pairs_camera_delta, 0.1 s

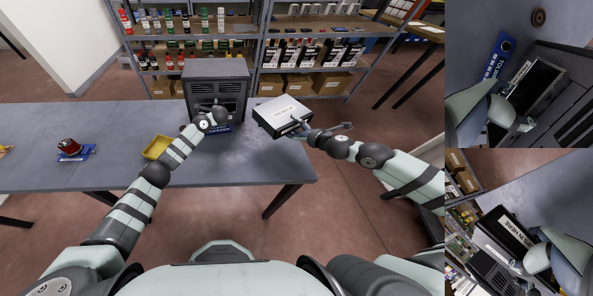R 271 -113 582, -40 -84 35, -9 42 90, 46, tips 8 24 103, 26 82 106, 3 84 105, -11 84 102. L -30 -204 715, -2 -81 58, 1 -58 -81, 53, tips 13 -8 104, 18 -74 106, 4 -74 105, -11 -74 102. Base. Camera 573, 0 -61 -79

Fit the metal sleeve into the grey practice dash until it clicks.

R: position x=-1 y=-2 z=-4 rotation rx=+1.2 ry=-0.6 rz=+0.4 grip=-15 thumb thumb_x=+5 thumb_y=+33 thumb_z=-17 index index_x=-2 index_y=-16 index_z=+2 middle middle_x=+0 middle_y=-16 middle_z=+0 ring ring_x=+0 ring_y=-18 ring_z=+2 | L: position x=+0 y=+0 z=-1 rotation rx=+0.1 ry=+0.0 rz=+0.0 grip=+4 thumb thumb_x=+0 thumb_y=+3 thumb_z=+0 index index_x=+0 index_y=-3 index_z=+0 middle middle_x=+0 middle_y=-2 middle_z=+0 ring ring_x=+0 ring_y=-3 ring_z=+0 | base forward=+0 left=+0 turn_left=+0.0
